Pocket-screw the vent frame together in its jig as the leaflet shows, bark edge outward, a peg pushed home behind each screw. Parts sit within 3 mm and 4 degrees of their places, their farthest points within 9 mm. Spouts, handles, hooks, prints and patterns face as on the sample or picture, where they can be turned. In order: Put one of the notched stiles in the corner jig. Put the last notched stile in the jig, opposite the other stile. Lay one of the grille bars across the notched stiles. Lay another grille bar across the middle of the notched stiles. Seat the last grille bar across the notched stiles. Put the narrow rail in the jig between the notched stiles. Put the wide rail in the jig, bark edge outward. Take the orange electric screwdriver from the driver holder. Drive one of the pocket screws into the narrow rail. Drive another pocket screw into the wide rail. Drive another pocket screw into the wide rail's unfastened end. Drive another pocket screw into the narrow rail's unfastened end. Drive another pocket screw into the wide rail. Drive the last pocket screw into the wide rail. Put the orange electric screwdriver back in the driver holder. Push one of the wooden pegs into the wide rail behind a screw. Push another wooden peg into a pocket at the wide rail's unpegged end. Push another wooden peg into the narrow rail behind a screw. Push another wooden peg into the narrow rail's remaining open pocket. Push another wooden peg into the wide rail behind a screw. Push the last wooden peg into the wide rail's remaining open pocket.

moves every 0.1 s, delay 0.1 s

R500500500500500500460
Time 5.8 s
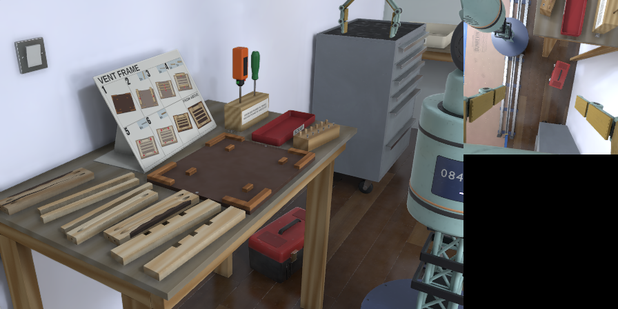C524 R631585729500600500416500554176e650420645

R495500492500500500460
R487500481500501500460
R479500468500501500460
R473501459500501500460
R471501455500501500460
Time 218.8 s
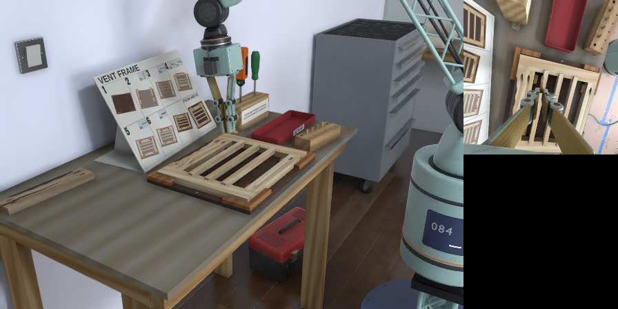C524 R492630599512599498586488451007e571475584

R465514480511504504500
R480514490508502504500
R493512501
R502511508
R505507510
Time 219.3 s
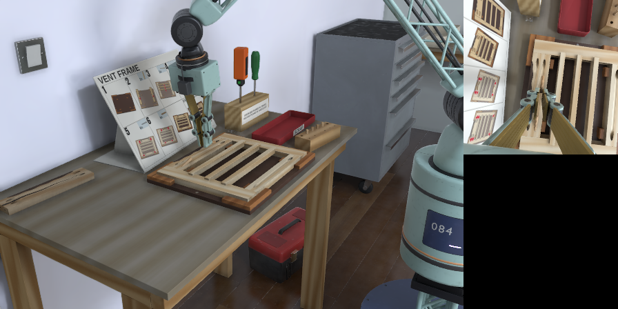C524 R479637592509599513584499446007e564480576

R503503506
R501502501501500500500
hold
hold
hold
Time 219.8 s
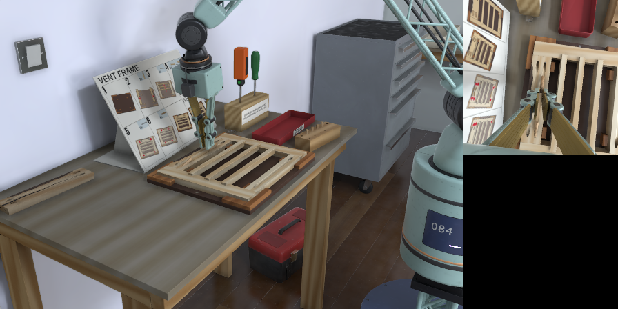C524 R480639594508599513584500446007e564480577

hold
hold
R504501505
R507502509
R508503511
R508503512499500500500
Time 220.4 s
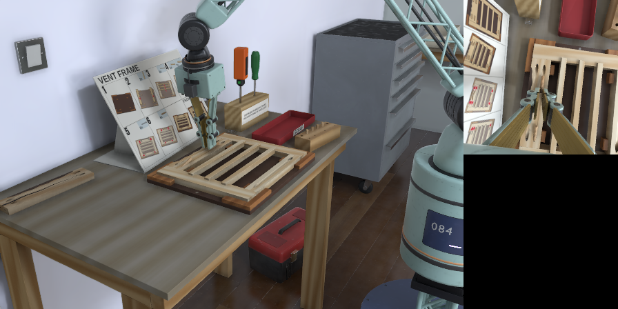C524 R483640597508599512584500446007e565479579

R508503512498500501500
R506502510498500502500
R505502508497500502500
R505502507497500502500
R505502508497500501500
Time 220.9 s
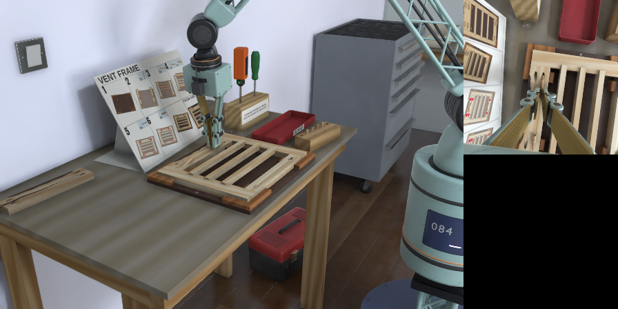C524 R486641602505600508584500446007e568477584

R505503508498500501500
R505503507
R503502505
R503502504
hold
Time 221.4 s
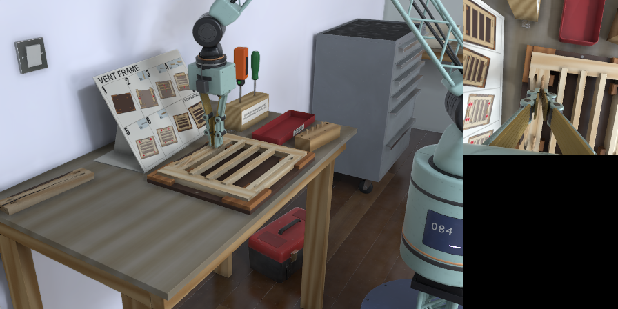C524 R487641604503600505584500446007e570476586

hold
R501501502
R500501500501500499510
hold
hold
R500500500
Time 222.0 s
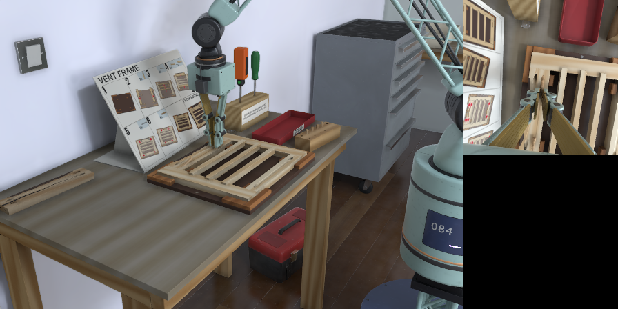C524 R487642604503600506584500446016e569477586

R500497499501500499508
R501486500
R503474501501501499500
R517466504505502495500
R530467508510503491500
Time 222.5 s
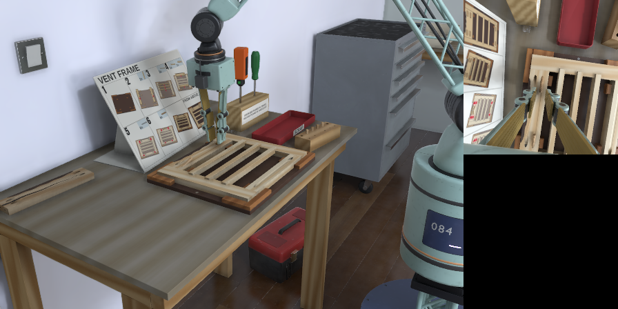C524 R488634605505600507584500445025e574473584

R538473511513503488500
R542480513515504487500
R544487512516505486500
R546491512516505485500
R545494512516504485500
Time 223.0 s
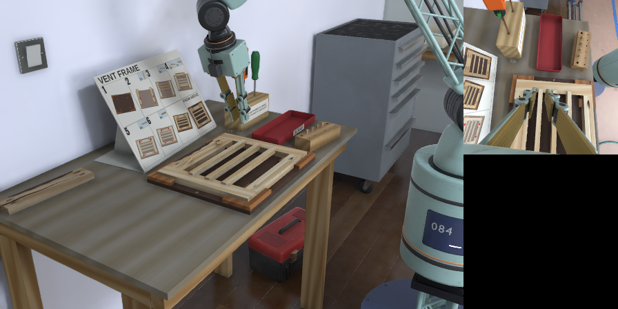C524 R510622610525592529579498439025e579469577

R547496511516504485500
R548495511517504485500
R548496512517505485500
R547498512516505485500
R545501512516505485500
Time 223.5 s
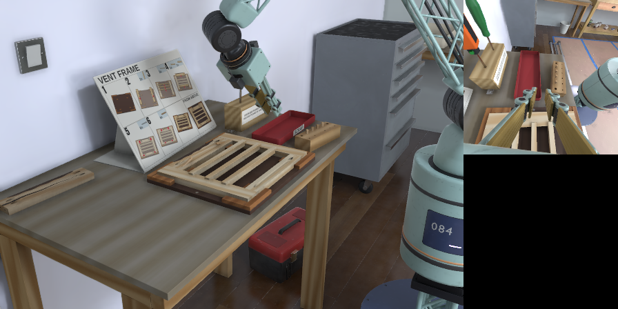C524 R535620617548573550574498432025e574472572

R544506512516505485500
R542514511515505486500
R534521509512504488500
R525526506510503490500
R513526503
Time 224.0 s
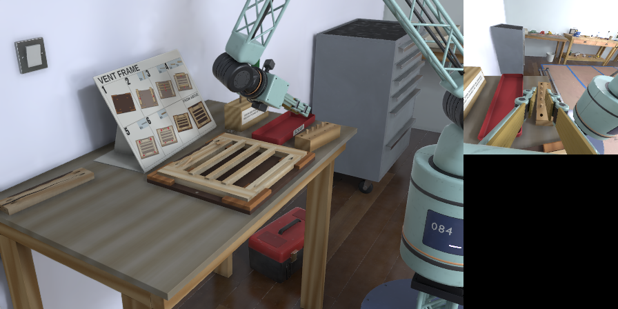C524 R556626622565547560568500427025e557486571

R504521501502501498500
R501512500
hold
R501501500
hold
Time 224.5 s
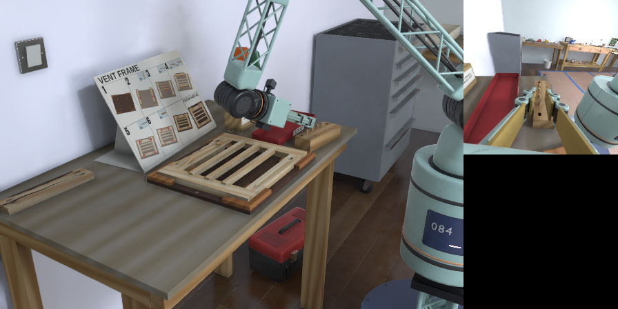C524 R559634623567542561567500426025e552491571

hold
hold
hold
R499505499
R499510499
